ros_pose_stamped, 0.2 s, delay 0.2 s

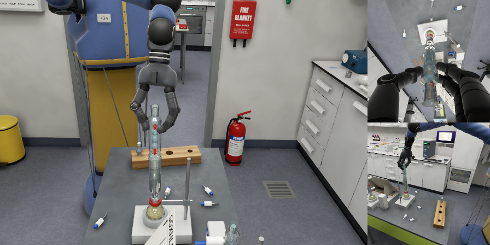R 1022 -41 417, 30 -17 -94, 51 86 1, 26, tips 0 -24 176, 15 26 178, -15 22 177. Camera 1770 -252 838, -82 33 -47, 36 93 4
pose: {position: {x: 1.0222, y: -0.0408, z: 0.4175}, orientation: {x: 0.263, y: 0.949, z: -0.044, w: 0.169}}
gripper: {position: 0.0263}
thumb: {thumb_x: 0.0000, thumb_y: -0.0245, thumb_z: 0.1760}
index: {index_x: 0.0152, index_y: 0.0263, index_z: 0.1782}
middle: {middle_x: -0.0152, middle_y: 0.0224, middle_z: 0.1774}

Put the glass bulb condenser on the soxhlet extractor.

pose: {position: {x: 1.0219, y: -0.0404, z: 0.4068}, orientation: {x: 0.263, y: 0.949, z: -0.044, w: 0.169}}
gripper: {position: 0.0116}
thumb: {thumb_x: 0.0000, thumb_y: 0.0032, thumb_z: 0.1640}
index: {index_x: 0.0152, index_y: 0.0014, index_z: 0.1692}
middle: {middle_x: -0.0152, middle_y: 0.0027, middle_z: 0.1696}
